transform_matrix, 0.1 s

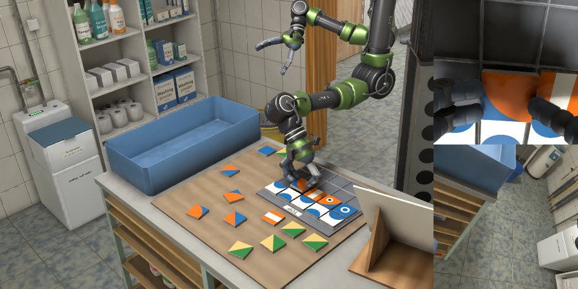R 446 -162 196, 73 46 -50, 68 -45 58, 126, tips 0 -75 146, 12 74 147, -12 74 147. L 323 496 33, -1 1 -100, -73 68 2, 36, tips 0 27 130, 12 -26 131, -12 -26 131. Base. Camera 306 1659 815, 19 -86 -48, -98 -16 -10
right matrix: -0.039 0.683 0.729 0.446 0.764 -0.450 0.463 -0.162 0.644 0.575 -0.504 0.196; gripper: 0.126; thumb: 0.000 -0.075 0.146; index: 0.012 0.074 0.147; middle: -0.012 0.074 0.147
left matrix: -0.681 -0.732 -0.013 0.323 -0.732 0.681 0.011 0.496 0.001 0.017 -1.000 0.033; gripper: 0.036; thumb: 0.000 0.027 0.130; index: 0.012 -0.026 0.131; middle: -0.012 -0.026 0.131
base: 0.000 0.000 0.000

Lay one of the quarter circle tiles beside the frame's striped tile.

right matrix: -0.040 0.683 0.730 0.446 0.764 -0.450 0.463 -0.162 0.644 0.576 -0.504 0.195
left matrix: -0.678 -0.735 -0.014 0.324 -0.735 0.678 0.010 0.495 0.002 0.017 -1.000 0.025; gripper: 0.021; thumb: 0.000 0.019 0.126; index: 0.012 -0.019 0.129; middle: -0.012 -0.019 0.129
